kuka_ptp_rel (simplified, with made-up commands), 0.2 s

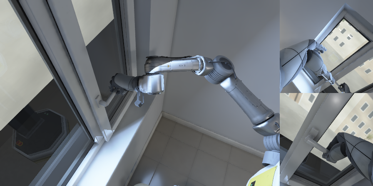R joints 97 51 -64 75 -124 65 -130, 819 -127 1403, 43 1 -90, 90 1 43, 0, tips 18 45 133, 18 55 134, 7 48 68, -11 46 60. L joints 89 84 -10 117 -108 91 -53, 477 237 1686, 72 -67 -17, -69 -73 -5, 104, tips 9 10 133, 25 -112 135, 6 -113 135, -11 -113 131. Torso joints 856. Camera 465 283 2108, 28 -52 -80, -89 -45 -2

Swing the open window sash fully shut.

R: PTP_REL {A1 0.17, A2 -0.69, A3 -0.15, A4 -1.38, A5 -0.13, A6 -0.14, A7 -0.38}
